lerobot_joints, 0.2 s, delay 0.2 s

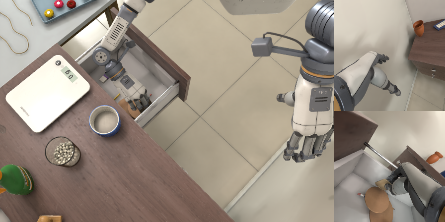R joints -26 26 31 69 102 -71 -111, 247 -347 89, 28 23 -93, 68 63 36, 0, tips 15 39 124, 19 52 125, 5 52 124, -12 49 121, -28 50 109. L joints 109 10 -78 87 -108 97 -106, 473 -44 562, 0 0 -100, -100 0 0, 96, tips 15 12 123, 21 -106 124, 4 -106 125, -13 -107 122, -28 -104 102. Torso joints 630. Camera 610 -287 1155, -29 2 -96, 5 100 0
{"right_j1.pos": -25.9, "right_j2.pos": 25.5, "right_j3.pos": 31.3, "right_j4.pos": 69.1, "right_j5.pos": 101.9, "right_j6.pos": -71.0, "right_j7.pos": -111.4, "right_grip.pos": 0, "right_thumb_x.pos": 14.8, "right_thumb_y.pos": 38.9, "right_thumb_z.pos": 123.9, "right_index_x.pos": 19.1, "right_index_y.pos": 52.5, "right_index_z.pos": 125.4, "right_middle_x.pos": 4.6, "right_middle_y.pos": 52.2, "right_middle_z.pos": 124.2, "right_ring_x.pos": -11.9, "right_ring_y.pos": 49.0, "right_ring_z.pos": 121.3, "right_little_x.pos": -27.8, "right_little_y.pos": 50.4, "right_little_z.pos": 109.2, "left_j1.pos": 109.4, "left_j2.pos": 10.3, "left_j3.pos": -78.1, "left_j4.pos": 87.1, "left_j5.pos": -107.9, "left_j6.pos": 97.4, "left_j7.pos": -106.1, "left_grip.pos": 100, "left_thumb_x.pos": 15.0, "left_thumb_y.pos": 12.0, "left_thumb_z.pos": 123.1, "left_index_x.pos": 21.1, "left_index_y.pos": -105.7, "left_index_z.pos": 124.2, "left_middle_x.pos": 4.0, "left_middle_y.pos": -106.2, "left_middle_z.pos": 125.3, "left_ring_x.pos": -12.6, "left_ring_y.pos": -106.9, "left_ring_z.pos": 121.5, "left_little_x.pos": -28.2, "left_little_y.pos": -104.4, "left_little_z.pos": 102.2, "t1.pos": 629.8}

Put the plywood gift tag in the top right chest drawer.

{"right_j1.pos": -25.2, "right_j2.pos": 25.5, "right_j3.pos": 31.3, "right_j4.pos": 67.5, "right_j5.pos": 102.0, "right_j6.pos": -71.3, "right_j7.pos": -112.5, "right_grip.pos": 1, "right_thumb_x.pos": 15.2, "right_thumb_y.pos": 50.7, "right_thumb_z.pos": 119.9, "right_index_x.pos": 19.9, "right_index_y.pos": 40.2, "right_index_z.pos": 120.3, "right_middle_x.pos": 4.7, "right_middle_y.pos": 50.8, "right_middle_z.pos": 123.5, "right_ring_x.pos": -11.9, "right_ring_y.pos": 46.2, "right_ring_z.pos": 120.4, "right_little_x.pos": -27.7, "right_little_y.pos": 50.3, "right_little_z.pos": 109.2, "left_j1.pos": 109.4, "left_j2.pos": 10.3, "left_j3.pos": -78.1, "left_j4.pos": 87.1, "left_j5.pos": -107.9, "left_j6.pos": 97.4, "left_j7.pos": -106.1, "left_grip.pos": 100, "left_thumb_x.pos": 15.0, "left_thumb_y.pos": 12.0, "left_thumb_z.pos": 123.1, "left_index_x.pos": 21.1, "left_index_y.pos": -105.6, "left_index_z.pos": 124.2, "left_middle_x.pos": 4.0, "left_middle_y.pos": -106.2, "left_middle_z.pos": 125.3, "left_ring_x.pos": -12.6, "left_ring_y.pos": -106.9, "left_ring_z.pos": 121.5, "left_little_x.pos": -28.2, "left_little_y.pos": -104.4, "left_little_z.pos": 102.2, "t1.pos": 629.8}
